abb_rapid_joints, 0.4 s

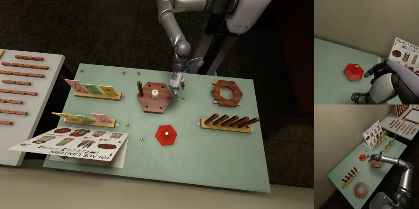R joints 94 80 88 104 -110 -55 67, 545 -316 232, 17 33 -93, 87 -49 -1, 27, tips 13 12 104, 13 66 105, 5 37 62, -8 33 55. Torso joints 767. Base. Camera 865 -401 865, -36 -3 -93, -11 99 1
MoveAbsJ [93.6,80.2,88.4,104.4,-110.2,-55.1,67.2], vmax, fine, tool0;
g_MoveTo 26.8;
Set_thumb [13.1,12.2,104.4];
Set_index [12.8,66.5,105.0];
Set_middle [5.4,36.7,61.8];
Set_ring [-8.4,33.5,55.3];
Set_torso [766.6];
Set_base [0.0,0.0,0.0];

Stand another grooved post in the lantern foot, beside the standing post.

MoveAbsJ [90.6,63.5,91.4,107.7,-121.8,-64.6,88.4], vmax, fine, tool0;
g_MoveTo 27.2;
Set_index [12.8,66.7,105.0];
Set_middle [5.4,37.3,61.2];
Set_ring [-8.4,33.5,55.4];
Set_torso [767.8];
